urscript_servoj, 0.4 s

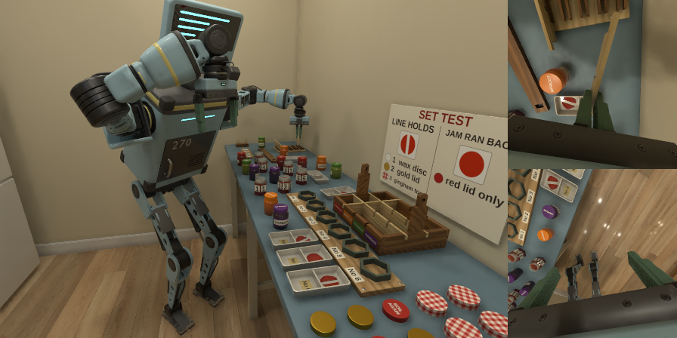R joints 136 36 -73 94 -73 115 -116, 489 -192 342, 0 0 -100, 0 -100 0, 110. L joints 100 116 -78 96 97 -84 98, 237 696 131, -1 1 -100, 89 47 0, 5. Torso joints 374. Base. Camera 1027 -698 460, -60 73 -32, 78 63 -1
servoj([2.3687, 0.6344, -1.2712, 1.6480, -1.2819, 2.0067, -2.0286]) # right
rq_move(0) # right
servoj([1.7535, 2.0210, -1.3658, 1.6704, 1.6963, -1.4672, 1.7121]) # left
rq_move(244) # left
set_torso([0.374])
set_base([0.000, 0.000, 0.0000])

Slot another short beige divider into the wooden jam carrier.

servoj([2.3718, 0.6338, -1.2695, 1.6464, -1.2804, 2.0089, -2.0284]) # right
servoj([1.7611, 1.8702, -1.2675, 1.7712, 1.6636, -1.5522, 1.7728]) # left
rq_move(255) # left
set_torso([0.372])
set_base([0.000, 0.000, -0.0001])
